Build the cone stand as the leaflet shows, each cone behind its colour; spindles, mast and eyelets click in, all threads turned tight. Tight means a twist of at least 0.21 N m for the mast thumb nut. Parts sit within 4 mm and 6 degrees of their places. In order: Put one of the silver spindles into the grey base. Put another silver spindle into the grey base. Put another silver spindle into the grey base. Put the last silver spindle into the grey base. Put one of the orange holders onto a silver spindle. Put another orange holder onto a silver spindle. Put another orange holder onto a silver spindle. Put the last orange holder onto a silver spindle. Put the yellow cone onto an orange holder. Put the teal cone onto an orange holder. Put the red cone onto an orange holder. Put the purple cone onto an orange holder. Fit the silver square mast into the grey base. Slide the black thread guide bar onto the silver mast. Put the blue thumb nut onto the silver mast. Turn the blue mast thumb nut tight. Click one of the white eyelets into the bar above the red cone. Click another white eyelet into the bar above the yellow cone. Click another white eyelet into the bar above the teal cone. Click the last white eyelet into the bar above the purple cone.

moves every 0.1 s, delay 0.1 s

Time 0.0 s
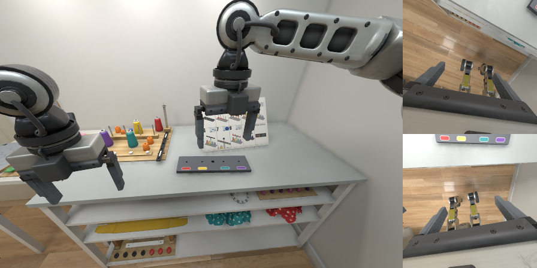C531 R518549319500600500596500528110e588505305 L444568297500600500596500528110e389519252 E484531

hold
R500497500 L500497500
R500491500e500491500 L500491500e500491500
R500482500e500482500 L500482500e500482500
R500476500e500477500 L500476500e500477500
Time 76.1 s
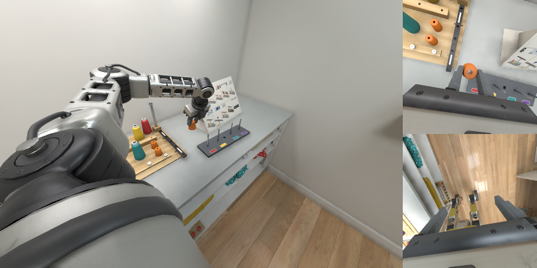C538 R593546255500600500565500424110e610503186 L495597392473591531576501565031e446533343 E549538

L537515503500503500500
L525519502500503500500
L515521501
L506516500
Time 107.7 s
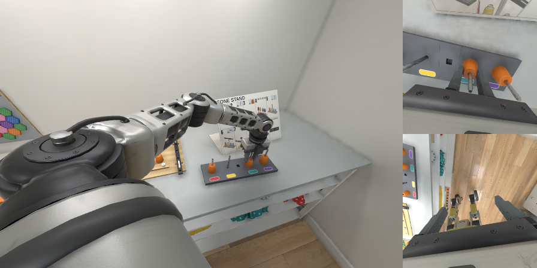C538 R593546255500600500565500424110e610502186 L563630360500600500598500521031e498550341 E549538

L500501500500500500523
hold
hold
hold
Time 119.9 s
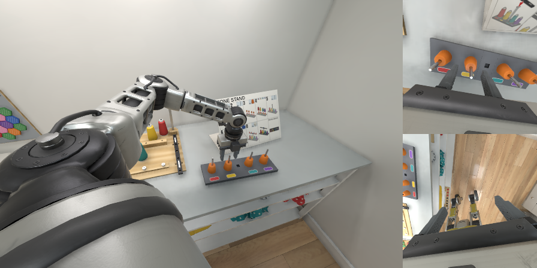C538 R593546255500600500565500424110e610502186 L534616356500600502598500521054e464538347 E549538

L477472512502499501500
L473476515
L467481518501500500500
L461486521501500501500e467495491
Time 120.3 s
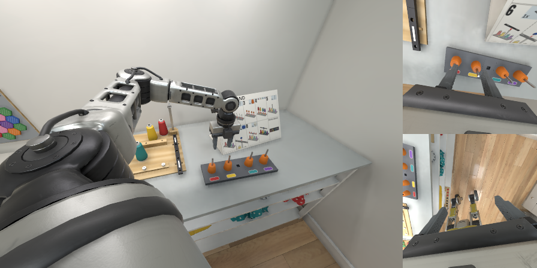C538 R593546255500600500565500424110e610502186 L525605360499600504598500522054e456535346 E549538

L456491523502500501500e465497489
L454495524502499501500e465500487
L452499525502499501500
L452500525502500501500
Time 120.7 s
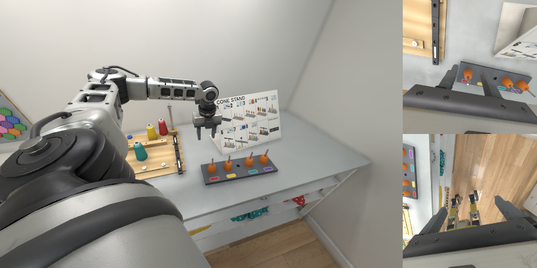C538 R593546255500600500565500424110e610502186 L504601371499600507598500522054e437535340 E549538

L452501525502500501500
L452501525502499501500
L453500526502499500500
L453500526502499500500
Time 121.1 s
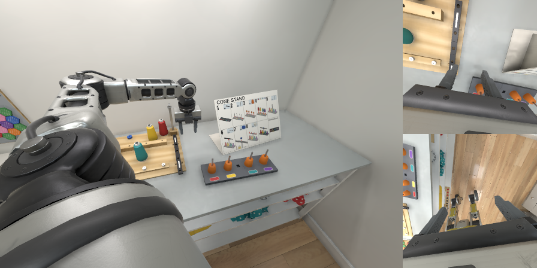C538 R593546255500600500565500424110e610502186 L483601382498600509597500523054e426537333 E549538

L452501525502499501500
L452501525503500501500
L453500525503500501500
L452500525
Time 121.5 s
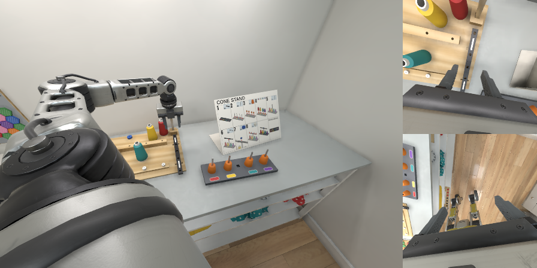C538 R593546255500600500565500424110e610502186 L463601393497599513597500523054e421537328 E549538

L452500526502499501500
L453501525
L454501524502500501500
L458500523503500501500
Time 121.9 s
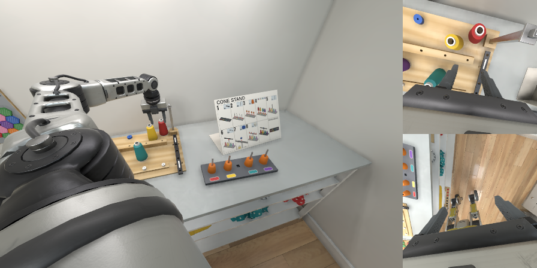C538 R593546255500600500565500424110e610502186 L442601403496599515597500524054e420537328 E549538

L467500518
L478500512
L489500506
hold
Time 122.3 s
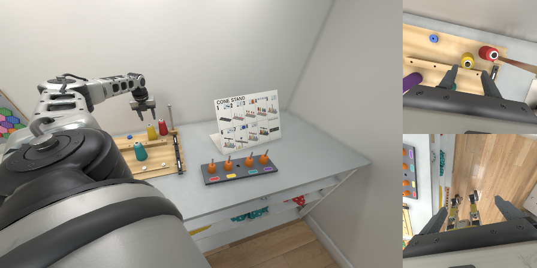C538 R593546255500600500565500424110e610502186 L430601410496599517597500524054e422537330 E549538

hold
hold
hold
L499510500501499500514
L499522500
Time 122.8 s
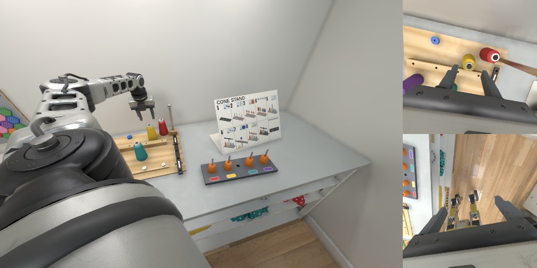C538 R593546255500600500565500424110e610502186 L429601410496598517597500524054e423537330 E549538

L500535500
L501541501
L500536500
L500524500
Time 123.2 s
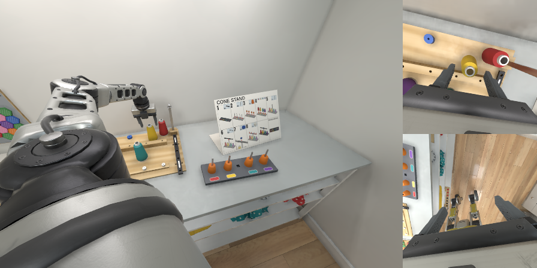C538 R593546255500600500565500424110e610502186 L429617410495598517597500525068e427539333 E549538

L500511500
L500503500
L500500500
hold
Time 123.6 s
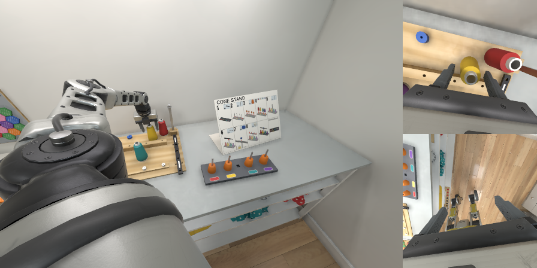C538 R593546255500600500565500424110e610502186 L429621410495598518597500525068e428539334 E549538

hold
L500500500500500500470
hold
hold
hold
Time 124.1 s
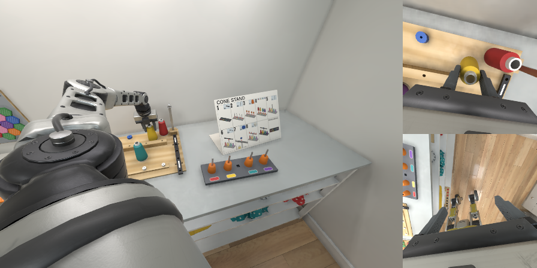C538 R593546255500600500565500424110e610502186 L429621410496598518597500525043e428539334 E549538

L500494500
L501485499500500500494
L505475497
L511469494
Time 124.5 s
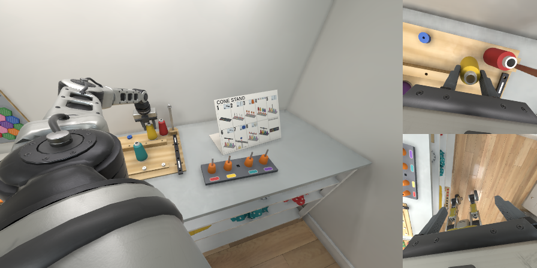C538 R593546255500600500565500424110e610502186 L430615410495598518597500525043e425538332 E549538

L518468491499500499500
L525470488
L531474484500501500500
L537479480
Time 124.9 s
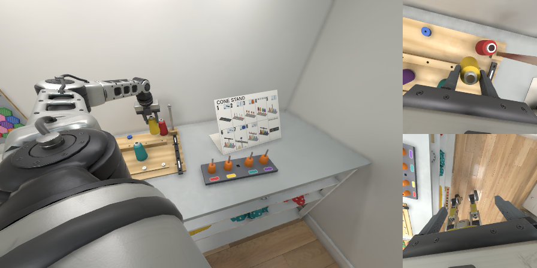C538 R593546255500600500565500424110e610502186 L440603405496598517597500524043e420537328 E549538

L542484478
L546488476
L548491475
L549493474
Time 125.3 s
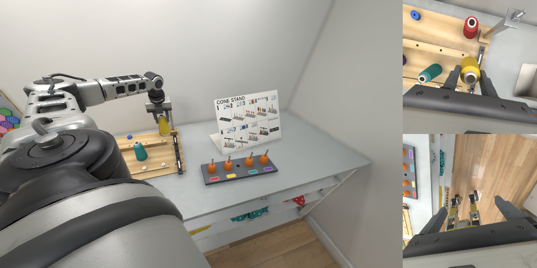C538 R593546255500600500565500424110e610502186 L456597396496598518597500524043e419536326 E549538

L550494474499501500500
L550495474
L549495474
L549495474
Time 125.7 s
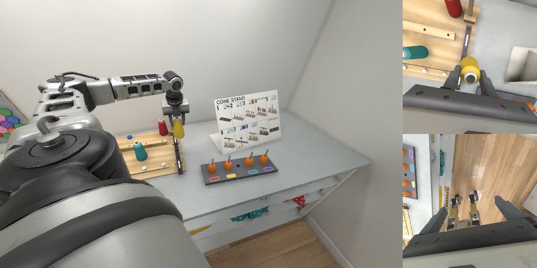C538 R593546255500600500565500424110e610502186 L480595384496598517597500523043e425536332 E549538

L549494474
Re500500500 L550494475e527497517
L549495475e530495517
L549494475500501499500e533495516
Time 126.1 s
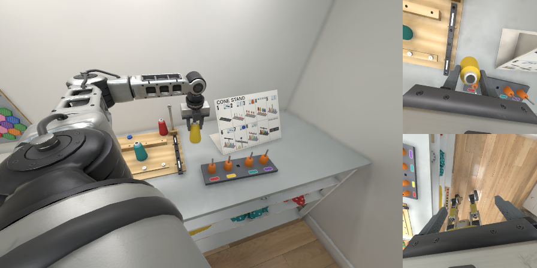C538 R593546255500600500565500424110e610502186 L502592373496598517597500523043e436535339 E549538

L549496473
L550496474
L549498474
L547500475
